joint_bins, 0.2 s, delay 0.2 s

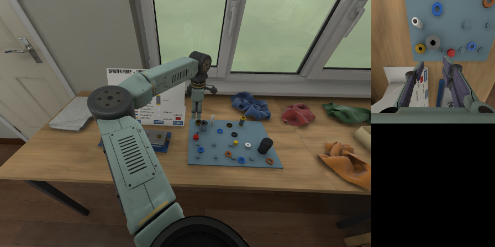R joints -51 105 92 83 75 90 48, 795 91 857, 0 0 -100, -99 -17 0, 44. Torso joints 585. Base. Camera 236 18 1319, 70 16 -69, 22 -98 0

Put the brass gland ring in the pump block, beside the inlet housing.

151 127 132 114 129 127 105 93 128 128 128 128
